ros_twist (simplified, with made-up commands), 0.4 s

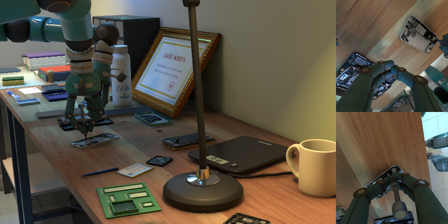R 498 -93 55, 1 0 -100, -96 26 -1, 3, tips 0 -9 145, 12 9 146, -12 13 145. L 562 48 56, -29 -12 -95, -70 -65 29, 0, tips 0 6 145, 12 -4 146, -12 -3 146. Base. Camera 172 -1256 391, 43 87 -25, 90 -45 -2

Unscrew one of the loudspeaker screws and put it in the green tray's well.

right_twist: {linear: {x: 0.003, y: 0.003, z: 0.000}, angular: {x: 0.00, y: 0.00, z: 1.94}}
right_gripper: {position: 0.000}
right_thumb: {thumb_x: 0.000, thumb_y: 0.000, thumb_z: 0.000}
right_index: {index_x: 0.000, index_y: 0.000, index_z: 0.000}
right_middle: {middle_x: 0.000, middle_y: 0.000, middle_z: 0.000}
left_twist: {linear: {x: 0.000, y: 0.000, z: 0.000}, angular: {x: 0.00, y: 0.00, z: 0.00}}
left_gripper: {position: 0.000}
left_thumb: {thumb_x: 0.000, thumb_y: 0.000, thumb_z: 0.000}
left_index: {index_x: 0.000, index_y: 0.000, index_z: 0.000}
left_middle: {middle_x: 0.000, middle_y: 0.000, middle_z: 0.000}
cmd_vel: {linear: {x: 0.000, y: 0.000}, angular: {z: 0.000}}
